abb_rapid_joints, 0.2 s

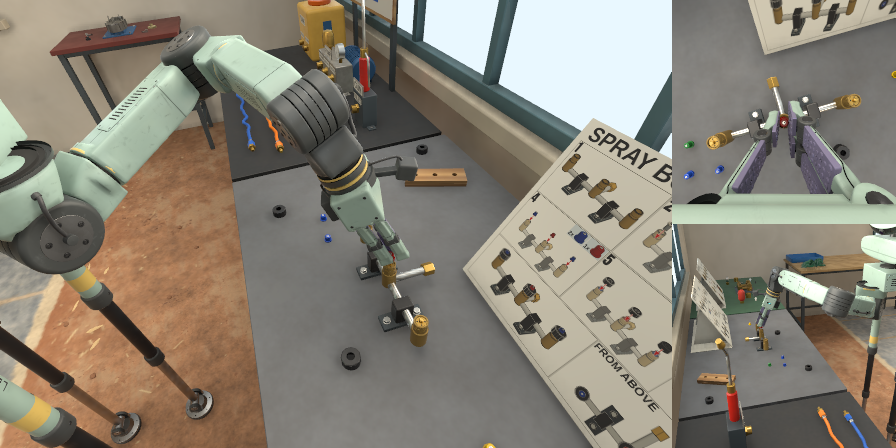R joints -50 108 77 119 88 80 -59, 713 -117 915, 39 -9 -92, -23 -97 0, 10. Torso joints 575. Base. Camera 575 -465 1313, 12 73 -68, 97 -23 -8
MoveAbsJ [-49.6,108.3,77.1,118.5,87.8,79.7,-59.2], vmax, fine, tool0;
g_MoveTo 10.3;
Set_torso [575.2];
Set_base [0.0,0.0,0.0];

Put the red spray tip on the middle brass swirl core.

MoveAbsJ [-49.6,108.1,77.4,118.7,88.1,79.5,-59.4], vmax, fine, tool0;
g_MoveTo 6.8;
Set_base [-0.1,-0.1,0.0];
